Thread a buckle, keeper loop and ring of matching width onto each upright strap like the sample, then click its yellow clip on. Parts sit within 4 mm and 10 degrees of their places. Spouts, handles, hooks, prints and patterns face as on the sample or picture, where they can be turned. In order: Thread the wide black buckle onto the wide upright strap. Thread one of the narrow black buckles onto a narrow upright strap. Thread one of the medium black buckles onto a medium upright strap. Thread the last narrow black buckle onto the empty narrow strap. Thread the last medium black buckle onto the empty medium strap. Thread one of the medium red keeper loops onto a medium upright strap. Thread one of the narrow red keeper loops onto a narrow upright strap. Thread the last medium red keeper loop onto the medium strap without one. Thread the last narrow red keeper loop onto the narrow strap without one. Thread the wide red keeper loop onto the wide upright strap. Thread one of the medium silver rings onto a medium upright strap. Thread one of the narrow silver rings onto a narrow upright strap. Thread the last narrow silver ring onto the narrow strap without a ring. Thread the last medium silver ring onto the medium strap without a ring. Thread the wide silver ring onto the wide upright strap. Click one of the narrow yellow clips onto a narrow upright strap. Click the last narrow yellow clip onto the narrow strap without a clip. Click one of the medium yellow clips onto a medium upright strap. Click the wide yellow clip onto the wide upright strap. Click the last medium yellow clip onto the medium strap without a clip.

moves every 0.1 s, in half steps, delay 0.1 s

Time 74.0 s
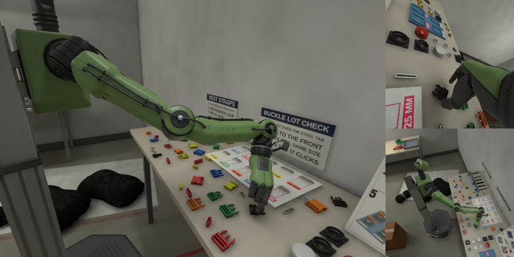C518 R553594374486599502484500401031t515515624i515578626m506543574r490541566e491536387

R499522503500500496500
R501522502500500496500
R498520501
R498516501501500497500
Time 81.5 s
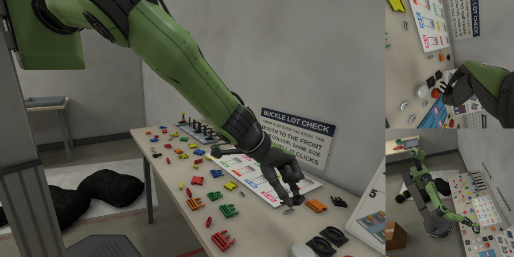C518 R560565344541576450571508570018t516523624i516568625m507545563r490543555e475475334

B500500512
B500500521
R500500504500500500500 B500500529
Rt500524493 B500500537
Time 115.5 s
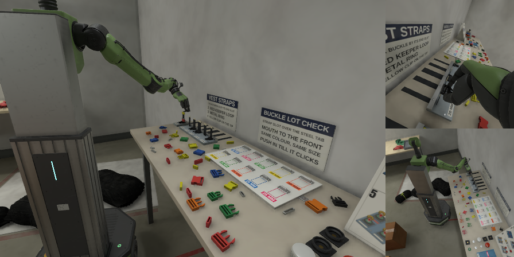C518 R491570580530595508549492413010t515529624i515564625m506545563r490543555e443522528

hold
hold
hold
hold
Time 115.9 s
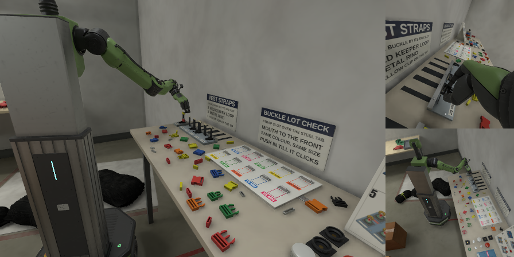C518 R491572580530595508549492413010t515529624i515564625m506545563r490543555e444525528

R500504500
R503508496
R507512492501498497500
R508516489502498495500
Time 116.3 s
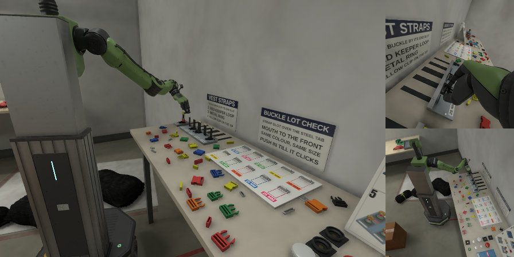C518 R491573580530595508549492413010t515529624i515564625m506545563r490543555e444525527

R506516490504498495500
hold
R500502500500500500500
R500500500
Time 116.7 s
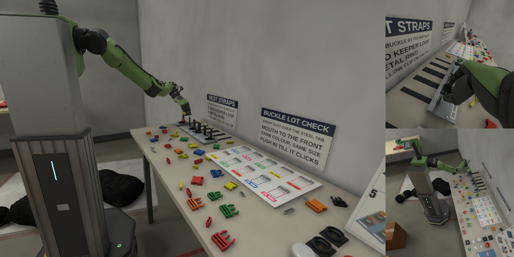C518 R493576578533594510550492414010t515529624i515564625m506545563r490543555e444526525

hold
hold
R500506500502500499500
R500512500502498499500
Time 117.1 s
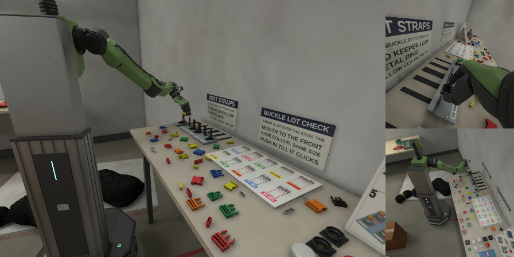C518 R493576578533594510550492414010t515529624i515564625m506545563r490543555e444526525

R500514500
R500516500503500501500
R498524501
R498534501502500504500
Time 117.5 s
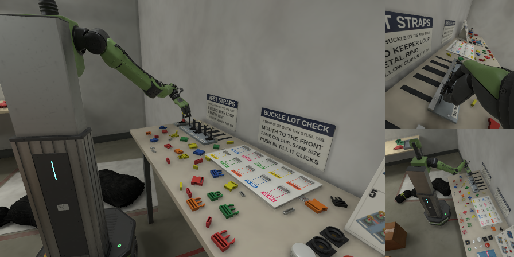C518 R493579578532594512551493414010t515529624i515564625m506545563r490543555e444527525

R500544500503500505500
R502548499503500505500
R500550500505500504500
R500548500505498504500
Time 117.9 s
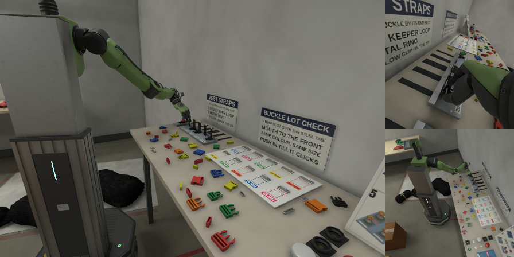C518 R493589578529595513551497414010t515529624i515564625m506545563r490543555e441528526

R500538500503498505500
R500526500502500504500
hold
R500504500
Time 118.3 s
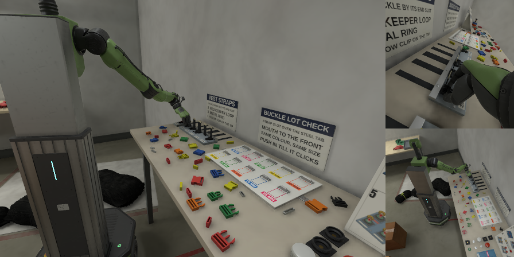C518 R493597578526595516551500414010t515529624i515564625m506545563r490543555e439529528

hold
hold
Rt501518494i503482494
R500498500t500506499i501494499
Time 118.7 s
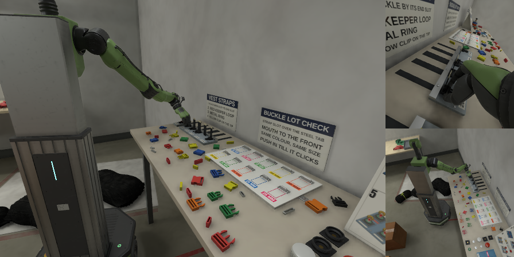C518 R493597578526595516551500414010t515529624i515564625m506545563r490543555e439529528

Rt500499500i500501500
R500496500t500498500i500502500
R498484501499500498500t500497500i500503500
R498466501496500497500t500496500i500504500
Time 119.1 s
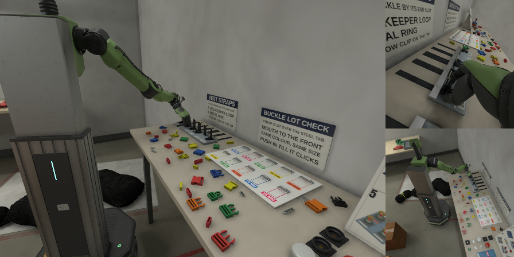C518 R493596578526595515551500414014t515527625i515567626m506545563r490543555e439529528

R500440500495500494500t500494500i500506500m500499505r500498504
R500414500492500493500m500498507r500497506
R497394508489498497500t500497500m500498508r500497507
R497386515490492498500m500500506r500499506
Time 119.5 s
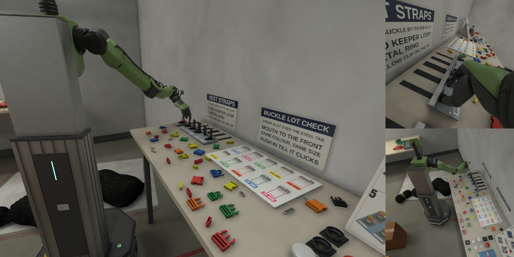C518 R493581579530595511552493415021t515521625i515572626m506543568r490541560e442528526

R499390525501476488500m500501504r500500505
R500400536511460481500m500501503
R505406549505450488500
R511414566493446499500
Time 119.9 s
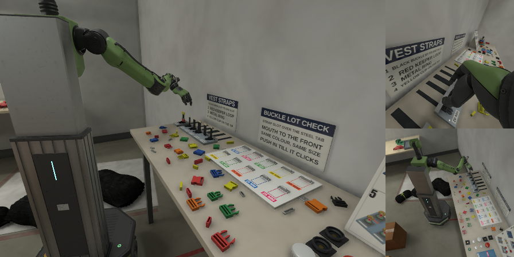C518 R493557586535592520568490428023t515521625i515573626m507544574r490540565e449522522

R512432577482444509500
R510452576474446515500
R507462571472448519500
R502468566473446518500
